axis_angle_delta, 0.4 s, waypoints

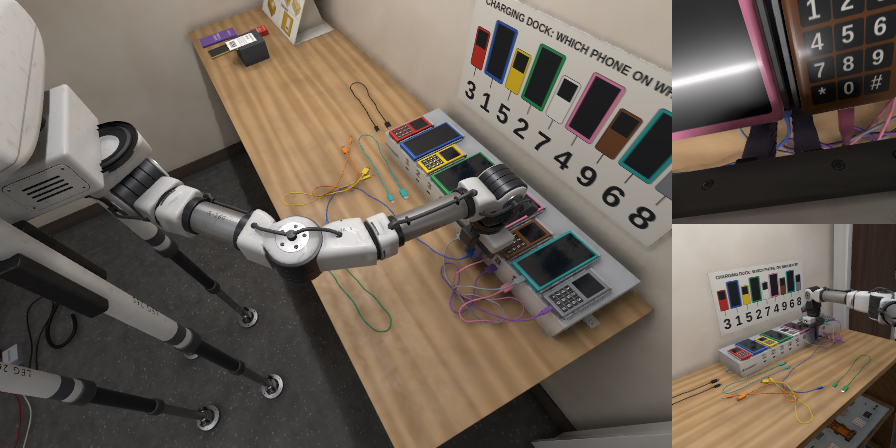R 821 -345 35, 0 0 -100, 1 -100 0, 15. Base. Camera 458 -583 737, 15 55 -82, 89 -44 -13

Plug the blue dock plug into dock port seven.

position: 1.1 0.0 0.0; rotation: -0.17 -0.99 0.00 0.5; gripper: 0.0
base: 0.0 0.0 0.0
